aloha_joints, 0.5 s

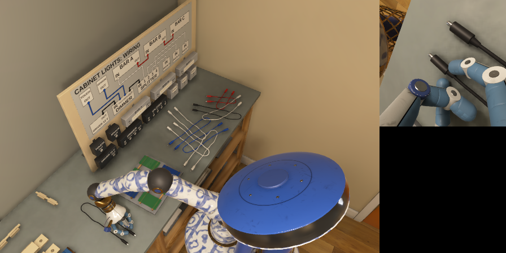R joints -24 48 1 76 14 88 21, 424 239 17, -58 1 -82, 82 -1 -58, 25, tips 0 28 101, 15 8 145, -14 9 145. Torso joints 479. Base. Camera -103 542 1360, 36 -55 -76, -84 -54 0
[-0.423, 0.843, 0.018, 1.332, 0.246, 1.533, 0.374, 0.18, 0.000, 0.028, 0.101, 0.015, 0.008, 0.145, -0.014, 0.009, 0.145, 0.479, 0.000, 0.000, 0.000]

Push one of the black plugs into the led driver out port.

[-0.424, 0.848, 0.018, 1.330, 0.244, 1.530, 0.376, 0.33, 0.000, 0.028, 0.102, 0.022, 0.026, 0.149, -0.021, 0.026, 0.149, 0.478, 0.000, 0.000, 0.000]
